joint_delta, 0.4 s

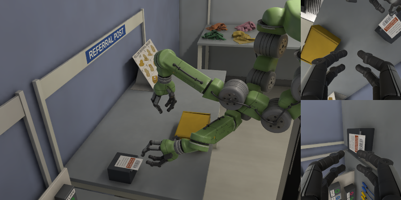R joints -45 16 32 46 100 78 50, 657 108 947, 86 -24 -46, -44 11 -89, 25, tips 18 -21 147, 18 20 147, -18 21 146, -18 -21 147. L joints -27 29 67 21 127 144 -8, 580 -61 1089, 5 -12 -99, 93 36 1, 21, tips 18 21 147, 18 -16 147, -18 -20 147, -18 19 147. Torso joints 745. Base. Camera 566 1061 1763, 6 -87 -49, -100 -3 -6

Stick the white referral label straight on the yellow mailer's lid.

R501519486484500493509500t500500500i500500500m500500500r500500500 L508505491500506495497485t500490500i500506500m500509500r500491500 B497497498
